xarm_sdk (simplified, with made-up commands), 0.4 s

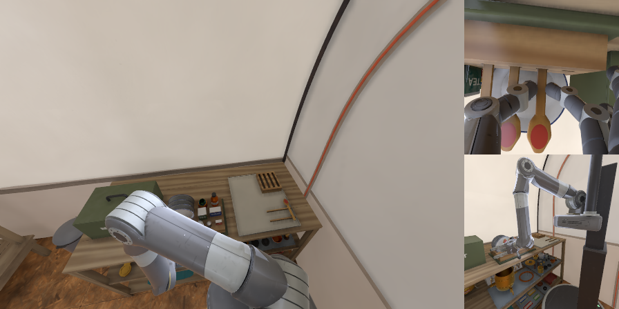R 485 330 88, 90 -7 -44, 6 100 -3, 9, tips 0 -17 175, 30 96 176, 0 15 178, -30 100 175. Base. Camera 22 134 959, 74 -21 -64, -27 -96 0
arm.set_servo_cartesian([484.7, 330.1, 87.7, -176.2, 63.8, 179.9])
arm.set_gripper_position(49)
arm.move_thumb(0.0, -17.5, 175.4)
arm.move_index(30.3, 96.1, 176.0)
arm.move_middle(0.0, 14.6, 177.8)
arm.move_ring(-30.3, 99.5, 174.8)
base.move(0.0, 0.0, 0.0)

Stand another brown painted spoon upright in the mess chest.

arm.set_servo_cartesian([484.7, 330.4, 87.5, -176.2, 63.8, 180.0])
arm.set_gripper_position(56)
arm.move_thumb(0.0, -19.6, 175.5)
arm.move_index(30.3, 97.1, 176.0)
arm.move_middle(0.0, 15.8, 178.0)
arm.move_ring(-30.3, 99.3, 175.0)
